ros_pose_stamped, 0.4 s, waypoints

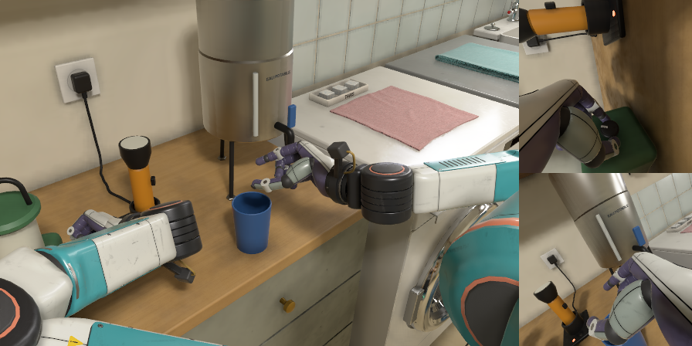R 490 313 169, 6 93 -36, 99 -2 11, 26, tips 15 17 122, 15 78 123, 7 37 87, -8 31 78, -18 32 70. L 355 601 62, -29 77 -57, -93 -36 -1, 7, tips 15 -26 121, 15 -64 122, 7 -33 76, -8 -29 69, -17 -31 61. Camera -166 275 581, 84 5 -53, 6 -100 0
right_pose: {position: {x: 0.4899, y: 0.3129, z: 0.1692}, orientation: {x: -0.566, y: -0.599, z: -0.435, w: 0.363}}
right_gripper: {position: 0.0257}
right_thumb: {thumb_x: 0.0153, thumb_y: 0.0166, thumb_z: 0.1220}
right_index: {index_x: 0.0147, index_y: 0.0781, index_z: 0.1230}
right_middle: {middle_x: 0.0066, middle_y: 0.0366, middle_z: 0.0872}
right_ring: {ring_x: -0.0085, ring_y: 0.0312, ring_z: 0.0781}
right_little: {little_x: -0.0182, little_y: 0.0320, little_z: 0.0704}
left_pose: {position: {x: 0.3545, y: 0.6011, z: 0.0622}, orientation: {x: -0.731, y: 0.499, z: 0.381, w: 0.266}}
left_gripper: {position: 0.0073}
left_thumb: {thumb_x: 0.0147, thumb_y: -0.0264, thumb_z: 0.1213}
left_index: {index_x: 0.0154, index_y: -0.0644, index_z: 0.1225}
left_middle: {middle_x: 0.0068, middle_y: -0.0330, middle_z: 0.0758}
left_ring: {ring_x: -0.0083, ring_y: -0.0293, ring_z: 0.0685}
left_little: {little_x: -0.0172, little_y: -0.0309, little_z: 0.0609}

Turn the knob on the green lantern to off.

right_pose: {position: {x: 0.4903, y: 0.3137, z: 0.1696}, orientation: {x: -0.569, y: -0.599, z: -0.431, w: 0.362}}
right_thumb: {thumb_x: 0.0153, thumb_y: 0.0167, thumb_z: 0.1220}
right_index: {index_x: 0.0155, index_y: 0.0778, index_z: 0.1230}
right_middle: {middle_x: 0.0062, middle_y: 0.0361, middle_z: 0.0872}
right_ring: {ring_x: -0.0087, ring_y: 0.0309, ring_z: 0.0765}
right_little: {little_x: -0.0181, little_y: 0.0323, little_z: 0.0706}
left_pose: {position: {x: 0.3543, y: 0.6011, z: 0.0615}, orientation: {x: -0.759, y: 0.437, z: 0.310, w: 0.371}}
left_gripper: {position: 0.0000}
left_thumb: {thumb_x: 0.0172, thumb_y: -0.0368, thumb_z: 0.1190}
left_index: {index_x: 0.0169, index_y: -0.0535, index_z: 0.1200}
left_middle: {middle_x: 0.0068, middle_y: -0.0330, middle_z: 0.0720}
left_ring: {ring_x: -0.0081, ring_y: -0.0292, ring_z: 0.0638}
left_little: {little_x: -0.0161, little_y: -0.0309, little_z: 0.0581}
